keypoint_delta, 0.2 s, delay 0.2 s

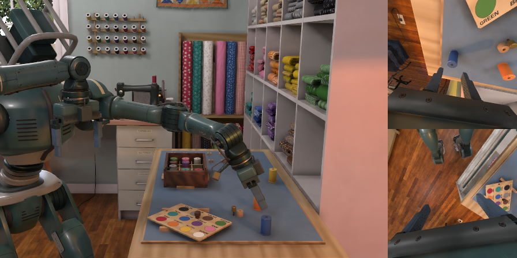R -299 293 1064, 0 100 0, 65 0 76, 110. L 197 454 1103, 47 88 -3, 2 2 100, 44. Base. Camera 560, 0 22 98, 100 -1 0

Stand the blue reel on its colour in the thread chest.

R500500500 L506509495508494501505497501
